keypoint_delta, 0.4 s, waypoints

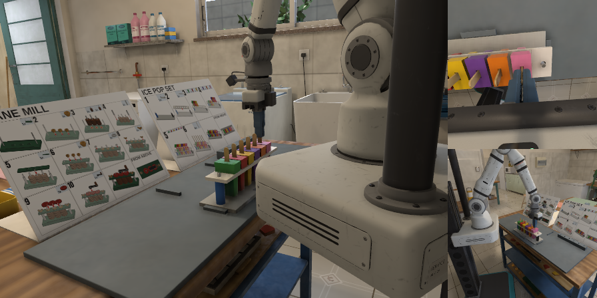R 89 210 921, 0 100 1, 51 -1 86, 2. Base. Camera 1171, -1 26 96, 100 5 0

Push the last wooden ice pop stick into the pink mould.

R500509501502500502498500494 B500500500
